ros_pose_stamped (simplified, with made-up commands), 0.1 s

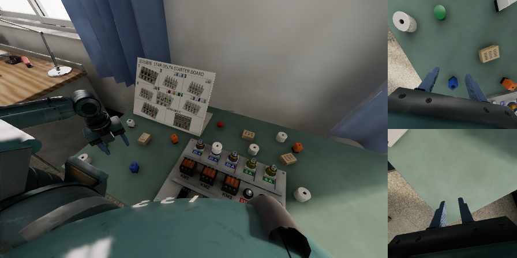R 300 -449 171, 0 1 -100, 94 -34 0, 29. L 273 440 97, 2 -2 -100, 85 -52 3, 62. Base. Head 25 47. Camera 102 34 549, 62 29 -73, 42 -91 0
right_pose: {position: {x: 0.2999, y: -0.4492, z: 0.1706}, orientation: {x: -0.820, y: -0.572, z: -0.002, w: 0.003}}
right_gripper: {position: 0.0286}
left_pose: {position: {x: 0.2729, y: 0.4402, z: 0.0967}, orientation: {x: 0.871, y: 0.490, z: 0.003, w: 0.015}}
left_gripper: {position: 0.0624}
base: {forward: 0.0000, left: 0.0000, turn_left: 0.000}
head: {pan: 0.435, tilt: 0.820}

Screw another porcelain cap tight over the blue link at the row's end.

right_pose: {position: {x: 0.2998, y: -0.4492, z: 0.1706}, orientation: {x: -0.820, y: -0.572, z: -0.002, w: 0.002}}
left_pose: {position: {x: 0.2429, y: 0.4962, z: 0.0955}, orientation: {x: 0.833, y: 0.553, z: 0.005, w: 0.009}}
base: {forward: 0.0000, left: 0.0001, turn_left: 0.000}
